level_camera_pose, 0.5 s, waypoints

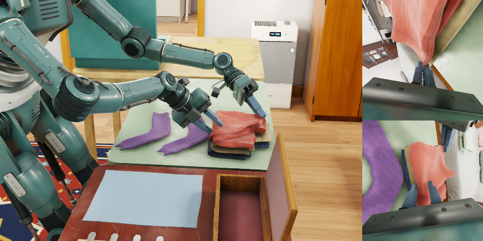R 93 615 1249, 70 69 18, 71 -70 -3, 29. L 246 620 1341, 53 57 -62, 5 71 70, 4. Base. Camera 1414, 0 43 90, 100 0 0
R523654562570569518571430497029 L561655585553557438505571570004 B500500500

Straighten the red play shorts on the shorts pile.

R518652562570570517571430497028 L561655585553557438505571570000
